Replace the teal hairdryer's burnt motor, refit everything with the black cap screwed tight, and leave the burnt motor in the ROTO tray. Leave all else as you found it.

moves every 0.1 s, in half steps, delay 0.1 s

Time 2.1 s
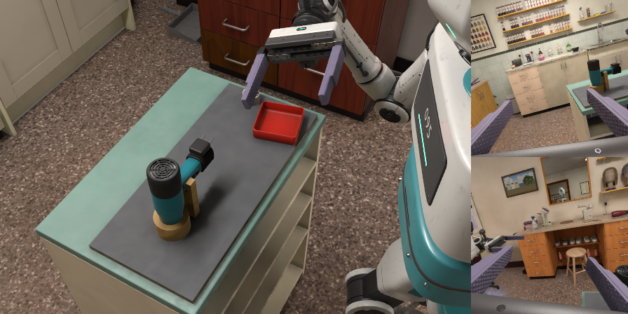C548 R515654418470507405411534531128e584706474 L525675299416507554554511583128e629697314

R471514493507512461500 L468514538495512497500
R459518492512516443500 L456518555493518496500
R451522490515520432500e438442561 L445522567491524494500
R447526489516524424500e421432553 L441526574490528491500
R445526489517530422500e412426540 L440528578490528491500
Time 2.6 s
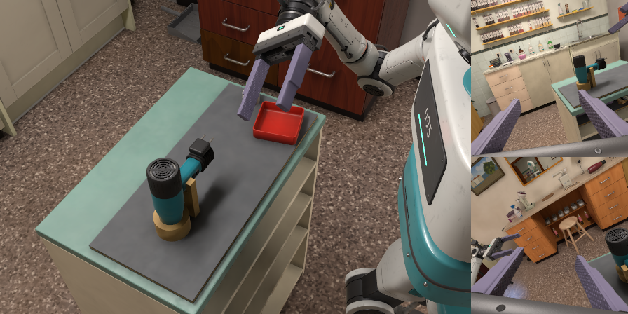C548 R505659415467533411442567546090e574697486 L513680313427514567568513572100e623700306

R445524489517534422500e408426523 L439526580489526493500
R447524491518542426500e410430505 L441524580489528493500
R446524493518548432500e414434489 L443522581490528491500
R447524491519552437500 L447522584490526491500
R447522491521556437500e419422478 L450520587489526493500e390506463
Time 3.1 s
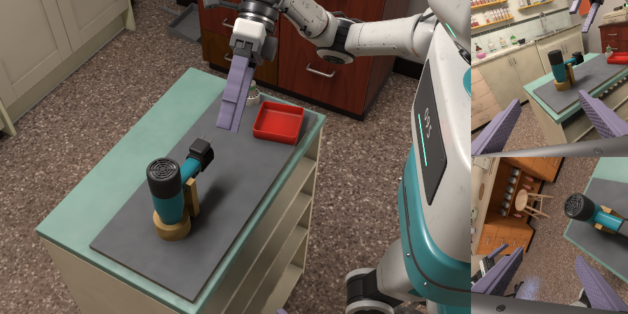C548 R490666413473568432516573566090e550677490 L497686335449526582586514550100e601704288

R449520492522560442500e428404483 L451518585489528493500e380502475
R448520494523562446500e437398481 L449516584489528493500e376494486
R448520494526566453500e444400468 L449518584489526493500e376490501
R448520496528570460500e447404454 L451518585489526493500e378488518
R448518494529572466500e451408441 L451518583489526493500e379482532
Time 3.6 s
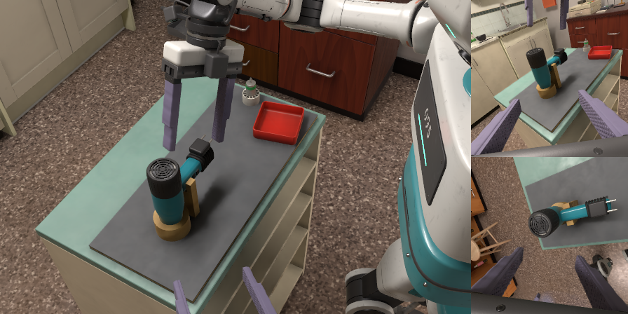C548 R475672411484592464582533548090e530652483 L484691359473537589596512524100e569703283

R450516494532572471500e456414426 L449516582489528493500e382478545
R454514495531568475500e465424415 L449516584489528493500
R462512495526558479500e472436413 L449516584489526493500
R474508498518542486500e482454430 L451516585489526493500
R484504498510524492500e494474457 L451516583489526493500
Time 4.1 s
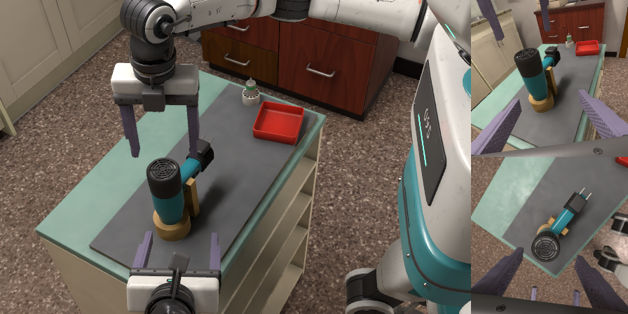C548 R463675409498600497600502495090e519630462 L470696381500547588600506497100e537697296

R492502498505510497500 L454514577491524494500
L461512567493522494500
R500500500 L472508547495514497500
L483504529496508499500
L492502515
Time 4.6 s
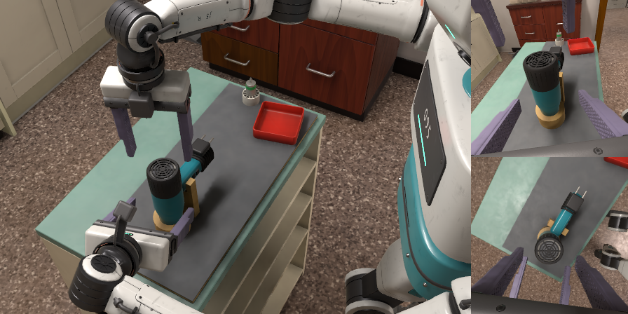C548 R462676409500600500599500487090e518626455 L460700398519552583597500477100e516681315

hold
hold
hold
R500508500500506500487 L501504506500500500480
R500516500498512500500 L504512517498500500500
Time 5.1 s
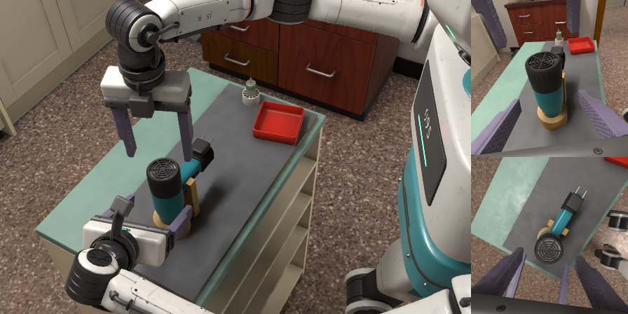C548 R462676409500600500599500487090e518626455 L459700399520553583597500476100e515679318

R500528500498520500500 L507522532
R498538500498526501500 L508530543498500501500
R499546498498530501500 L510532544
R500546498498532500500 L509528537
R500542500500526500500 L506520524
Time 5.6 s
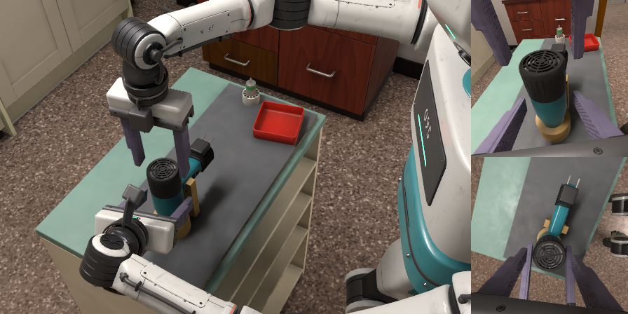C548 R462685409499600498593500464077e518631458 L461707409520554582597500476080e516681323

R498536500500518500500 L503510515
R500526500
R500514500
L500500500
R500502498500500500500
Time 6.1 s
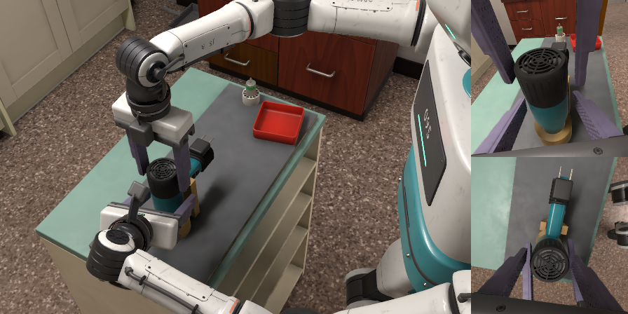C548 R461693409500600498589500454077e518636459 L462709412520554582597500476080e516682325

R500500500500500500460 L500500500500500500460
R500500500500500500460 L500500500500500500460
R500500500500500500460 L500500500500500500460
hold
R500500500500500500460 L500500500500500500460
R500500500500500500490 L500498500500500500490
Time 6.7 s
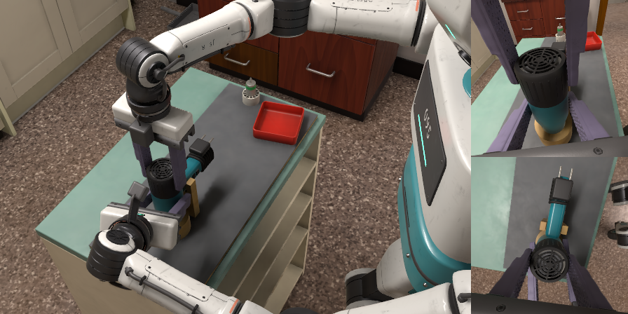C548 R461693409499600498589500454060e518636459 L462709412520554582597500476059e516682325

R500500500500496500490 L500500500500500500490
R500500500500478500490 L500500500500500500490
R500500500500454502500
R500500498501422502500
R500500498501400502500
R500500498501392502500
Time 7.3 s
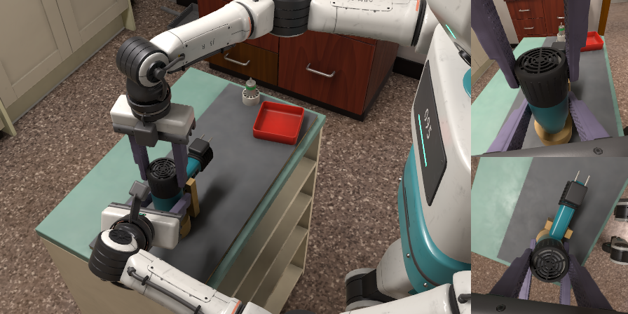C548 R461693409499600498599500484060e518636459 L462709412518555582598500478059e517682325

R500500500500392502500
R500500500500394502500
R500500500500394502500
R500500498500394500500
R500500498500396500500
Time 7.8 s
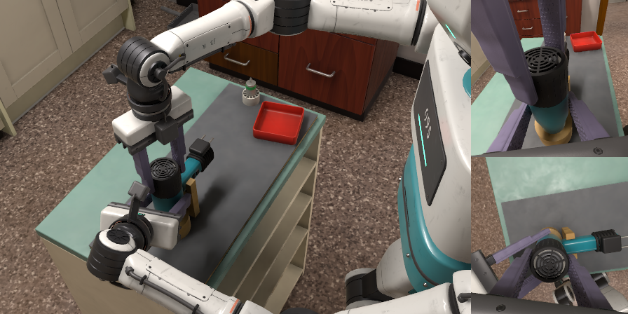C548 R461693409499600498566502575060e518635459 L462709412519555582597501477059e516682325

R500500498500396502500
R502498500500394502500
R500498500500394500500
R500498500500394500500
R500498498502394500500
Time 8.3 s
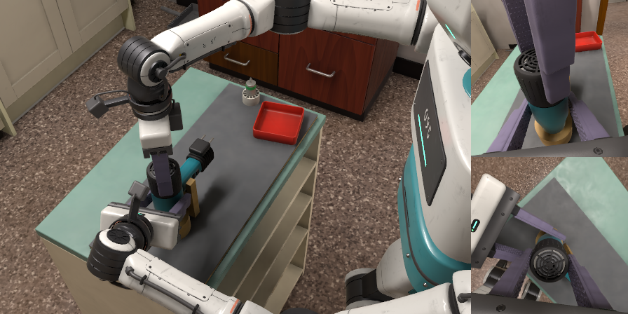C548 R461692409499600498473501596060e518634459 L462709412519555582597500477059e516682325

R502498499502394500500
R502498500502394500500
R502498500500394500500
R500498500500394500500
R500498500502396500500
